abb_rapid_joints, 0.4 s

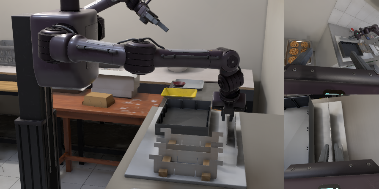R joints 87 16 -93 47 -65 29 -142, 649 -33 56, 2 56 -83, 100 -4 0, 16. L joints 91 131 -63 113 -62 50 -87, 340 482 323, 73 -47 -50, -31 -87 38, 110. Torso joints 748. Base. Camera 561 -1433 554, -15 95 -29, 99 16 0
T_ROB_R: MoveAbsJ [87.1,16.5,-92.7,46.7,-65.2,28.6,-142.3], vmax, fine, tool0;
T_ROB_R: g_MoveTo 15.5;
T_ROB_L: MoveAbsJ [91.4,130.6,-63.0,113.2,-61.7,49.9,-86.5], vmax, fine, tool0;
T_ROB_L: g_MoveTo 110.0;
Set_torso [748.2];
Set_base [0.0,0.0,0.0];

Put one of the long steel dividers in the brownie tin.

T_ROB_R: MoveAbsJ [85.6,16.3,-93.0,46.4,-63.7,28.1,-142.7], vmax, fine, tool0;
T_ROB_R: g_MoveTo 0.0;
T_ROB_L: MoveAbsJ [91.4,130.6,-63.0,113.1,-61.7,49.9,-86.6], vmax, fine, tool0;
